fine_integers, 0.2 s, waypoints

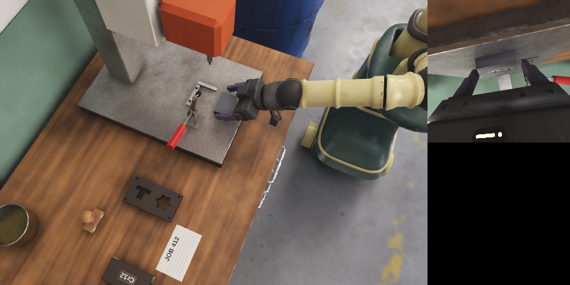R 446 -531 67, 4 -76 -65, 100 5 0, 92. Camera 930 -352 961, -36 -16 -92, -40 92 -1
44570,-53101,6718,16535,17423,-7666,9231

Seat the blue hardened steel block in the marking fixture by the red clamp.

44557,-53087,6514,16535,17431,-7666,9231
